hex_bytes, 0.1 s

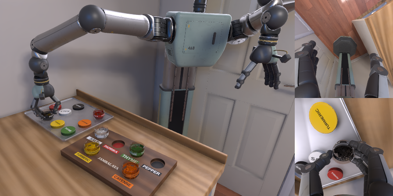R -458 460 850, 0 100 0, -89 0 -45, 48, tips 0 -35 145, 23 22 146, 0 31 146, -23 20 147. L 422 227 716, 0 100 0, -97 0 -23, 126, tips 0 76 145, 23 -74 147, 0 -74 147, -23 -74 147. Base. Camera 502, 2 39 92, 100 -5 0

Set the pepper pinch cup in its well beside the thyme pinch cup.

7FE7FC7D7800800800BC0800800800800800800800800800800800800800800800800800800000800800800800800800800800800800800800800800800
